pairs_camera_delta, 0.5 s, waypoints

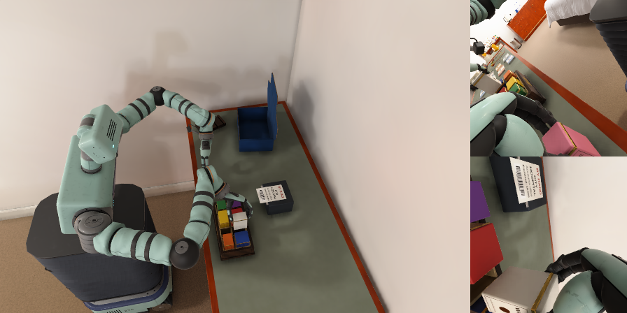R 18 229 1182, 13 97 19, 98 -16 13, 47, tips 14 9 104, 20 69 105, 5 69 105. L -135 27 1434, 0 66 75, -9 -75 66, 33, tips 13 -15 105, 20 -61 106, 5 -61 105. Base. Camera 1956, 0 -66 -75

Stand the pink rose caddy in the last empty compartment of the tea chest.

R: position x=+0 y=+22 z=+25 rotation rx=-0.2 ry=-0.5 rz=+0.4 grip=-15 thumb thumb_x=+1 thumb_y=+23 thumb_z=-4 index index_x=-1 index_y=-10 index_z=-1 middle middle_x=+0 middle_y=-11 middle_z=-2 | L: position x=+0 y=+0 z=+0 grip=-15 thumb thumb_x=+2 thumb_y=-21 thumb_z=-5 index index_x=-2 index_y=+11 index_z=-2 middle middle_x=+0 middle_y=+10 middle_z=-3 | base forward=+0 left=+0 turn_left=+0.0
